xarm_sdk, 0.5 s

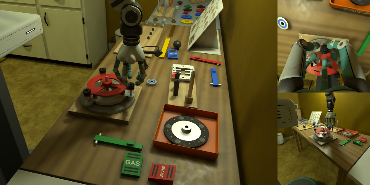R 555 154 123, 0 0 -100, -70 -72 0, 46, tips 0 -31 146, 28 -11 146, 17 25 146, -15 27 146, -29 -9 147. Camera 787 -617 613, -21 80 -56, 96 27 2
arm.set_servo_cartesian([555.0, 154.4, 122.7, -179.9, -0.1, -44.3])
arm.set_gripper_position(245)
arm.move_thumb(0.0, -31.5, 145.9)
arm.move_index(28.2, -11.1, 145.7)
arm.move_middle(17.3, 24.7, 146.3)
arm.move_ring(-15.4, 26.8, 145.9)
arm.move_little(-28.7, -9.1, 146.5)

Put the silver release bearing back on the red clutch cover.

arm.set_servo_cartesian([576.0, 243.0, 146.8, -180.1, -0.2, -41.9])
arm.set_gripper_position(364)
arm.move_thumb(0.0, -42.4, 146.3)
arm.move_index(40.2, -13.1, 146.7)
arm.move_middle(24.3, 33.6, 146.3)
arm.move_ring(-24.4, 33.8, 146.9)
arm.move_little(-39.7, -13.1, 146.5)
